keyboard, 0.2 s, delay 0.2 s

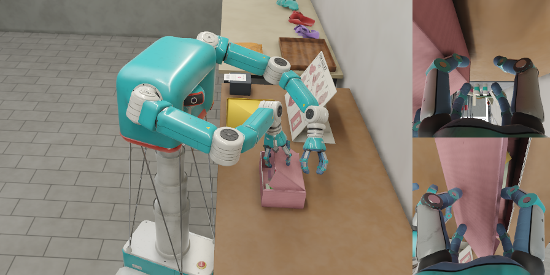R 295 1032 1382, 24 97 -2, -63 17 76, 79, tips 0 -46 123, 46 0 123, 0 46 124, -46 0 123. L 431 1081 1375, -5 80 -59, 75 42 51, 55, tips 0 34 123, 33 0 123, 0 -34 123, -34 0 123. Base. Camera 1174, 1 56 83, 100 -2 0

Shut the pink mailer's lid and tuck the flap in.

R> a5 f8 w1 k1 l5 x16
